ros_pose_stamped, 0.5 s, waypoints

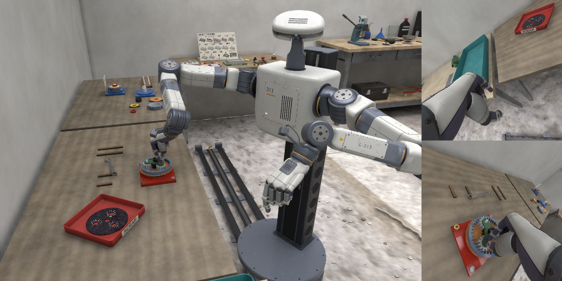R 511 -280 85, 1 0 -100, 11 -99 0, 0, tips 14 40 124, 17 52 124, 7 44 68, -10 41 61, -21 40 55. L 493 276 162, 0 0 -100, -99 17 0, 32, tips 15 -14 124, 15 -79 126, 6 -43 74, -9 -40 66, -21 -39 60. Base. Camera 1109 682 705, -61 -67 -44, -74 67 -1
right_pose: {position: {x: 0.5111, y: -0.2800, z: 0.0853}, orientation: {x: -0.998, y: -0.055, z: -0.004, w: 0.000}}
right_gripper: {position: 0.0000}
right_thumb: {thumb_x: 0.0143, thumb_y: 0.0403, thumb_z: 0.1236}
right_index: {index_x: 0.0167, index_y: 0.0523, index_z: 0.1244}
right_middle: {middle_x: 0.0066, middle_y: 0.0441, middle_z: 0.0680}
right_ring: {ring_x: -0.0096, ring_y: 0.0412, ring_z: 0.0605}
right_little: {little_x: -0.0214, little_y: 0.0402, little_z: 0.0546}
left_pose: {position: {x: 0.4932, y: 0.2764, z: 0.1624}, orientation: {x: 0.643, y: -0.766, z: 0.000, w: 0.000}}
left_gripper: {position: 0.0319}
left_thumb: {thumb_x: 0.0146, thumb_y: -0.0143, thumb_z: 0.1244}
left_index: {index_x: 0.0150, index_y: -0.0792, index_z: 0.1256}
left_middle: {middle_x: 0.0060, middle_y: -0.0432, middle_z: 0.0740}
left_ring: {ring_x: -0.0095, ring_y: -0.0402, ring_z: 0.0658}
left_little: {little_x: -0.0211, little_y: -0.0389, little_z: 0.0598}
base: {forward: 0.0000, left: 0.0000, turn_left: 0.000}

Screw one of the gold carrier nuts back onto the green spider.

right_pose: {position: {x: 0.5092, y: -0.2790, z: 0.0781}, orientation: {x: -0.865, y: 0.502, z: 0.002, w: 0.000}}
right_thumb: {thumb_x: 0.0158, thumb_y: 0.0454, thumb_z: 0.1218}
right_index: {index_x: 0.0179, index_y: 0.0473, index_z: 0.1226}
right_middle: {middle_x: 0.0066, middle_y: 0.0436, middle_z: 0.0676}
right_ring: {ring_x: -0.0096, ring_y: 0.0417, ring_z: 0.0602}
right_little: {little_x: -0.0208, little_y: 0.0398, little_z: 0.0554}
left_pose: {position: {x: 0.4952, y: 0.2756, z: 0.1626}, orientation: {x: 0.643, y: -0.766, z: 0.001, w: 0.003}}
left_gripper: {position: 0.0321}
left_thumb: {thumb_x: 0.0148, thumb_y: -0.0138, thumb_z: 0.1249}
left_index: {index_x: 0.0154, index_y: -0.0804, index_z: 0.1256}
left_middle: {middle_x: 0.0066, middle_y: -0.0432, middle_z: 0.0737}
left_ring: {ring_x: -0.0095, ring_y: -0.0404, ring_z: 0.0662}
left_little: {little_x: -0.0214, little_y: -0.0391, little_z: 0.0593}
base: {forward: -0.0001, left: 0.0000, turn_left: 0.000}
